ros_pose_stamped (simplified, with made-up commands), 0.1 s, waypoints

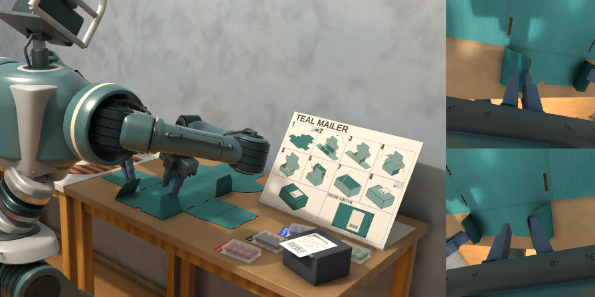R 384 -70 73, 0 33 -94, -1 -94 -33, 32. L 362 85 69, 5 -28 -96, -1 -96 28, 8. Base. Camera -687 -1159 684, 73 61 -31, 65 -76 4
right_pose: {position: {x: 0.3842, y: -0.0696, z: 0.0730}, orientation: {x: -0.986, y: 0.004, z: 0.001, w: 0.170}}
right_gripper: {position: 0.0319}
left_pose: {position: {x: 0.3620, y: 0.0847, z: 0.0686}, orientation: {x: 0.990, y: -0.003, z: 0.025, w: 0.141}}
left_gripper: {position: 0.0080}
base: {forward: 0.0000, left: 0.0000, turn_left: 0.000}

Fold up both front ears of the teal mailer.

right_pose: {position: {x: 0.3951, y: -0.0634, z: 0.0783}, orientation: {x: -0.985, y: 0.003, z: 0.000, w: 0.170}}
right_gripper: {position: 0.0364}
left_pose: {position: {x: 0.3565, y: 0.0884, z: 0.0783}, orientation: {x: 0.994, y: -0.002, z: 0.046, w: 0.104}}
left_gripper: {position: 0.0060}
base: {forward: -0.0002, left: 0.0000, turn_left: 0.000}
